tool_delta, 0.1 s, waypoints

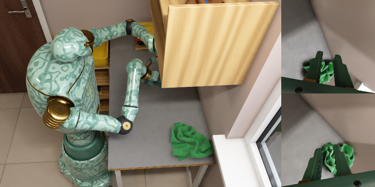R 120 1097 930, 71 70 4, 64 -62 -47, 22. L 202 1095 1041, 63 76 -15, 64 -61 -47, 22. Base. Camera 2193, 0 78 62, 100 0 0

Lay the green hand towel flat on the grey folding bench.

R500499500499500500500 L499500500499500499500 B500501500
